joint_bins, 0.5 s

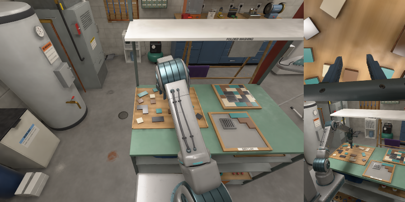R joints -18 52 -17 75 12 54 64, 683 84 67, 3 -5 -100, -90 -44 0, 48. Torso joints 545. Base. Camera 4 152 717, 69 1 -72, 2 -100 0

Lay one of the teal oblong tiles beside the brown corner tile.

109 166 131 49 124 167 150 112 128 128 128 128
